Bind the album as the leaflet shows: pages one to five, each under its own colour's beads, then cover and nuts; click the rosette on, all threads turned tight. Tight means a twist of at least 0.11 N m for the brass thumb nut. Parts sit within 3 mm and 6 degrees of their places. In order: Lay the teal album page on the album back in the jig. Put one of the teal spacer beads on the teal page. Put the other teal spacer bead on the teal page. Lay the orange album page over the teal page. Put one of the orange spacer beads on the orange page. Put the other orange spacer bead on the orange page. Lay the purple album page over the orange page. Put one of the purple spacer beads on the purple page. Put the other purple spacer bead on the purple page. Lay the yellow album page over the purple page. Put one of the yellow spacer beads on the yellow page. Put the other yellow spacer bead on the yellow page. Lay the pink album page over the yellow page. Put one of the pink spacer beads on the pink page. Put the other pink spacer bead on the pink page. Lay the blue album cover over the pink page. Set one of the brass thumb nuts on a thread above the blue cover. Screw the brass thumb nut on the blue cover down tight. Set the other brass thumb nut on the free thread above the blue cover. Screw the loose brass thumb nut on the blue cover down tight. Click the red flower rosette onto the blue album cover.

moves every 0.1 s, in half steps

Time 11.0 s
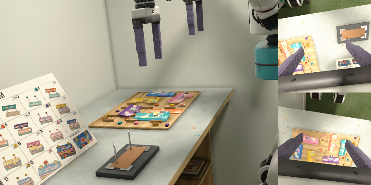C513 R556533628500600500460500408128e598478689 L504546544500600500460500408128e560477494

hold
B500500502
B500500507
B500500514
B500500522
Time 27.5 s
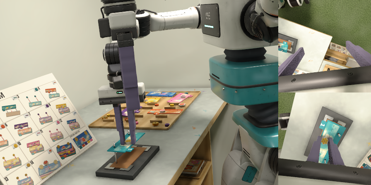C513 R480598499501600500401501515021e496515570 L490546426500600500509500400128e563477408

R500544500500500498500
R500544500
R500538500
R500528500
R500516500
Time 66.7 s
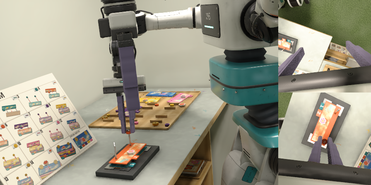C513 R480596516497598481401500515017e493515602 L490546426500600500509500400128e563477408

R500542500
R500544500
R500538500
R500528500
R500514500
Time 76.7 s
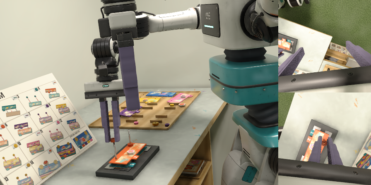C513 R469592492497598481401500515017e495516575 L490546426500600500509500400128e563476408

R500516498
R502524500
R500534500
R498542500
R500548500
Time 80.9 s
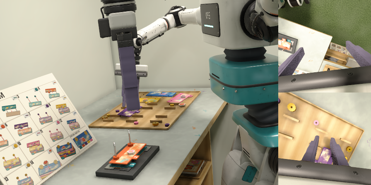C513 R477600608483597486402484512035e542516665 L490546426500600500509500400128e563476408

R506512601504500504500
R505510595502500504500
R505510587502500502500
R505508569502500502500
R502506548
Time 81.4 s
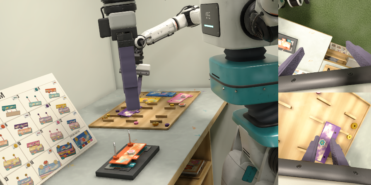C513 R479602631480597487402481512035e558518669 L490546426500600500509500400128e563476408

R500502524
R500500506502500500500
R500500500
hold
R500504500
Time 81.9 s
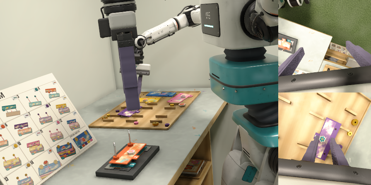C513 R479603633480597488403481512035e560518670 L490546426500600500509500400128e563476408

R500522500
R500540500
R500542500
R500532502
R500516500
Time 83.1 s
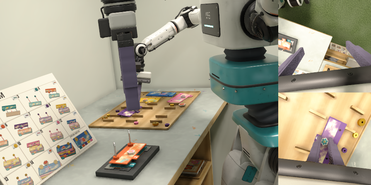C513 R479611633480597488403481512021e557518669 L490546426500600500509500400128e563476408

hold
hold
R500488496
R501464488
R501452466500500498500
R501458434498500496500
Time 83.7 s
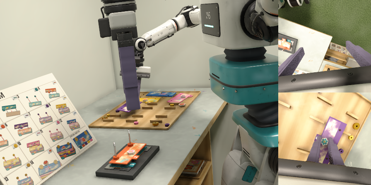C513 R479604627480597488402482512021e557518669 L490546426500600500509500400128e563476408

R501470410498500496500
R501478402498500496500e443490486 Le500500502
R502482400498500496500
R502482400498500496500
R504486398496500496500
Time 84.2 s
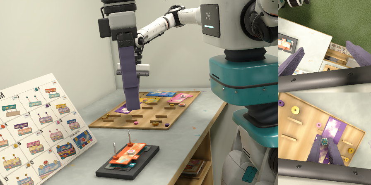C513 R480598600484598487402486512021e541516665 L490546426500600500509500400128e564476409

R502484398496500496500
R502484398e421486454
R502484398498502496500e422484448
R502484398496502496500e424486440
R502484400496500496500e430490439
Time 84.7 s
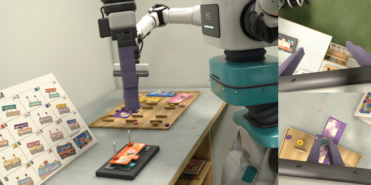C513 R480594572488598485401490513021e520512651 L490545426500600500509500400128e564476409

R502484400e435490433 Le498506496
R504486398496500498500e439490427
R502484398496500496500
R502482400496500496500
R502484400498500496500
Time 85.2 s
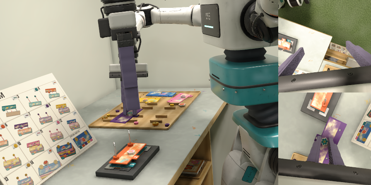C513 R481589544492598483401494514021e503510630 L490546426500600500509500400128e563477408

R502486398498500496500
R502486400
R502484400496500498500
R502484400496502498500e481494408
R502486400496502498500e487494409
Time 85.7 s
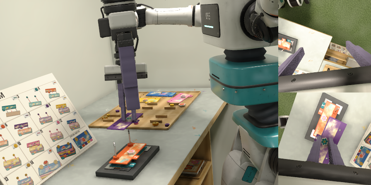C513 R481585516495598482401498514021e494509604 L490546426500600500509500400128e563477408

R501496408496500498500e492504415
R502512422
R500522448498500498500
R500526478
R500520496
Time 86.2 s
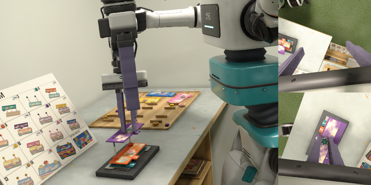C513 R482590501497598481401500514021e493512588 L490546426500600500509500400128e563477408

hold
R500502502
hold
hold
R500506500
R500510500
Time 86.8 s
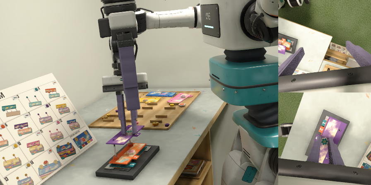C513 R482591501497598481401500514021e493513588 L490546426500600500509500400128e563477408

R500514500
R500518500
R500520500
R500520500
R500514500
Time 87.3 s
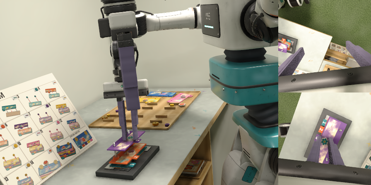C513 R482596501497598481401500514021e493516587 L490546426500600500509500400128e563477408

hold
hold
hold
R500516500
R500532500
R500534500
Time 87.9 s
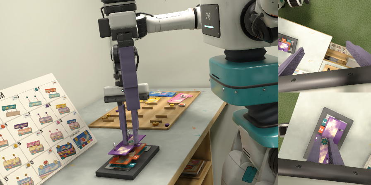C513 R482600501497598481401500514021e493518587 L490546426500600500509500400128e563477408

R500526500
R500514500
hold
hold
R500502500500500500510
hold
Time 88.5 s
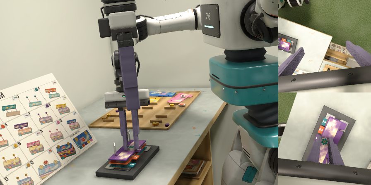C513 R482603501497598481401500514021e493520587 L490546426500600500509500400128e563477408

hold
hold
hold
hold
R500484500
R500456500
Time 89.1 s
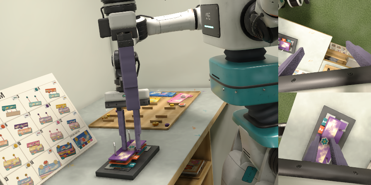C513 R482602501497598481401500514031e493519587 L490546426500600500509500400128e563477408

R501436508502494502500
R508432525502484502500
R517452545504476502500
R525484564506468504500
R530508575508464505500
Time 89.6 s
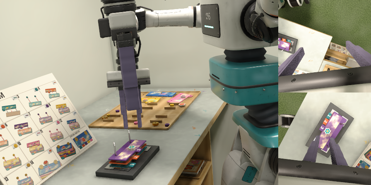C513 R485589511497599483400497497031e493511596 L490546426500600500509500400128e563477408

R532516579508462505500
R532518577508462503500e508494557
R530520577508462503500
R530520577506462502500
R532522577506464502500
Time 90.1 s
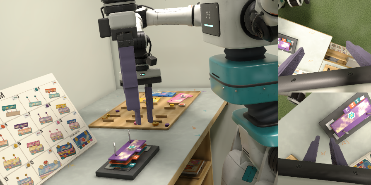C513 R494594532498599488408494461031e496511613 L490546426500600500509500400128e563477408

R530520577508464503500
R530520577508462503500
R530518577508462501500
R530520579508462501500
R530520577506464500500
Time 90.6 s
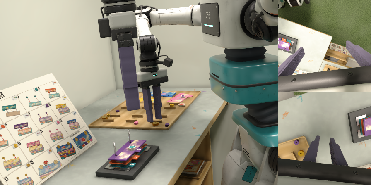C513 R502600553499600494428495431031e502512630 L490546426500600500509500400128e563477408

R530520577506464500500e536498557
R528520574508464501500e534494551
R529518570506464498500
R524514560506470498500
R519512546504478500500
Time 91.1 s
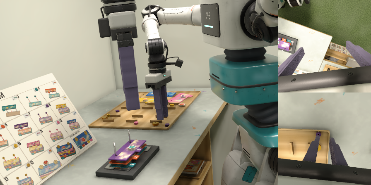C513 R510605573500600498455498411031e513512645 L490546426500600500509500400128e563477408

R512506527504486500500
R503502510
hold
hold
hold
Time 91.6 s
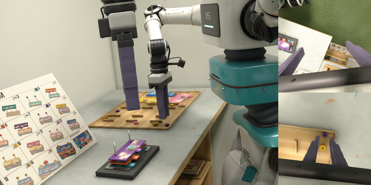C513 R511605576500600500460500408031e515512647 L490546426500600500509500400128e563477408

R502522502
R502540502
R500542500
R498532500
R500518500
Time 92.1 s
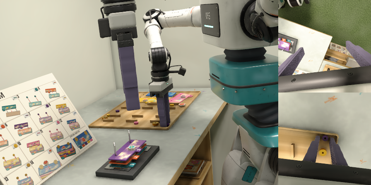C513 R511614577500600500460500408031e514517646 L490546426500600500509500400128e563477408

hold
hold
R500500500500500500482
hold
hold
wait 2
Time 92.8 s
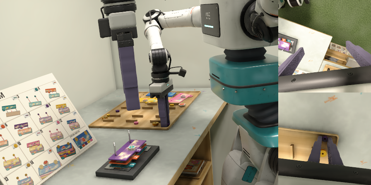C513 R511614577500600500460500408018e514517646 L490546426500600500509500400128e563477408

hold
R498496498
R495474492
R489450481
R475444454e471466466
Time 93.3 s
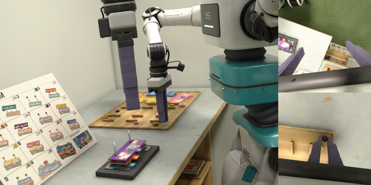C513 R510607573500600500460500408018e513515645 L490546426500600500509500400128e563477408

R461450429e451466436
R450458414e446474420
R449464410e452482418
R449468410e460484421
R449468410
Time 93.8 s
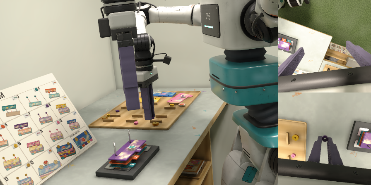C513 R496596550500600501460501408018e500508624 L490546426500600500509500400128e563477408

R449468410
R451468410
R449468410
R449472410
R454486418
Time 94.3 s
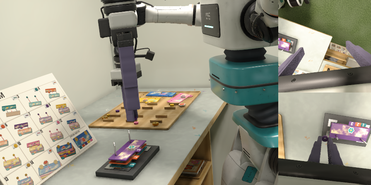C513 R482588525501600500460501408018e494506600 L490546426500600500509500400128e563477408

R463502433
R477518462
R489524487
R496518500
hold
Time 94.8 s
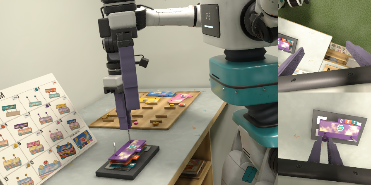C513 R478592517500600500460500408018e493510590 L490546426500600500509500400128e563477408

hold
hold
R500504500
R500510500
R500514500
R500518500
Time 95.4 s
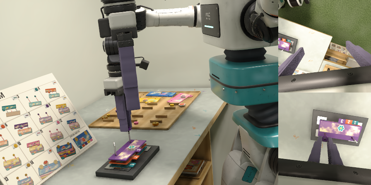C513 R478593518500600500460500408018e493511590 L490546426500600500509500400128e563477408

R500530500
R500542500
R500542500
R500536500
R500520500
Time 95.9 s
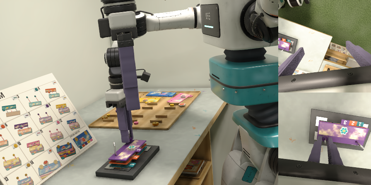C513 R478603518500600500460500408018e493516589 L490546426500600500509500400128e563477408

hold
hold
R500500500500500500513
hold
hold
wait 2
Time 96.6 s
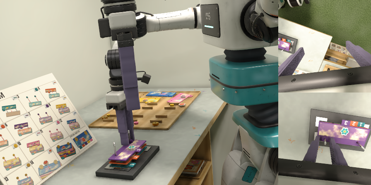C513 R478604518500600500460500408030e493516589 L490546426500600500509500400128e563477408

hold
R500486500
R500456500
R499434512500502500500e501460516
R496430532498506498500e503454540
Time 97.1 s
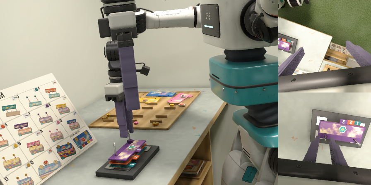C513 R478596519499600500460500409031e493511590 L490546426500600500509500400128e563477408

R492448558494510496500
R490478585492512495500
R486502601492514493500
R486514605492516493500
R486516603494516494500
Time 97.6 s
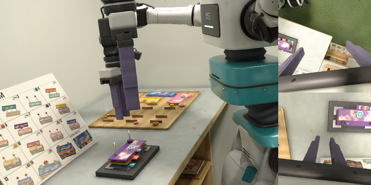C513 R475590541503600493449495414031e497509616 L490546426500600500509500400128e563477408

R486516603494516494500
R486516603494516494500
R486516603494516494500
R486514603494516494500e547506570
R486514603494514494500
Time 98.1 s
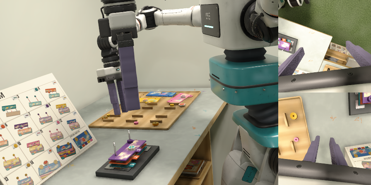C513 R471594570508599485436494424031e509513640 L490546426500600500509500400128e563477408

R484514603495514492500
R486516603495516492500
R486514603494516494500
R486514603494514494500
R486514603495514492500
